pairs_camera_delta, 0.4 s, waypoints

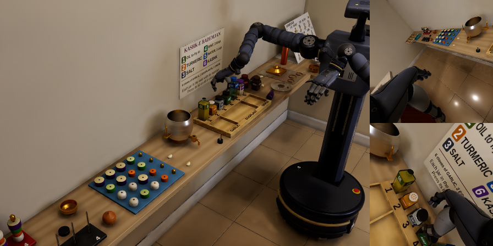R 206 -192 2249, 1 79 61, -98 -10 15, 52, tips 15 13 125, 24 80 126, 6 81 126, -10 40 66, -21 39 60. L 577 -113 1739, -1 85 53, 86 -26 43, 96, tips 15 12 123, 21 -106 124, 4 -106 125, -13 -107 122, -28 -104 102. Base. Camera 1192, 1 -85 -53

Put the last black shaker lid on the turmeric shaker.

R: position x=-43 y=+24 z=-82 rotation rx=-2.7 ry=-2.5 rz=-1.3 grip=+1 thumb thumb_x=+0 thumb_y=-1 thumb_z=+0 index index_x=+0 index_y=+0 index_z=+0 middle middle_x=+0 middle_y=+0 middle_z=+0 ring ring_x=+0 ring_y=+0 ring_z=-1 little little_x=+0 little_y=+0 little_z=+0 | L: position x=+0 y=+0 z=+0 rotation rx=+0.0 ry=-0.1 rz=-0.1 | base forward=+1 left=+0 turn_left=+0.0
